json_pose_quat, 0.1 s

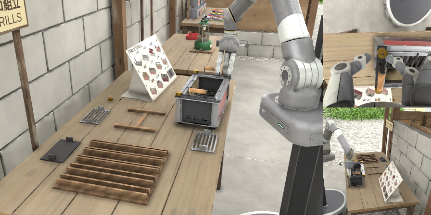R 89 -566 172, 4 6 -100, 52 85 7, 37, tips 0 -28 176, 30 125 157, 0 32 179, -30 122 159. Base. Camera 790 1000 724, -20 -89 -41, -98 22 1
{"arm": {"position": [0.089, -0.566, 0.172], "rotation": [0.010, 0.271, 0.962, 0.034], "gripper": 0.037, "thumb": [0.000, -0.028, 0.176], "index": [0.030, 0.125, 0.157], "middle": [0.000, 0.032, 0.179], "ring": [-0.030, 0.122, 0.159]}, "base": [0.000, 0.000, 0.000]}

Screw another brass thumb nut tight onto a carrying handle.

{"arm": {"position": [0.103, -0.557, 0.172], "rotation": [0.010, 0.272, 0.962, 0.032], "gripper": 0.029, "thumb": [0.000, -0.029, 0.176], "middle": [0.000, 0.023, 0.177], "ring": [-0.030, 0.126, 0.155]}}
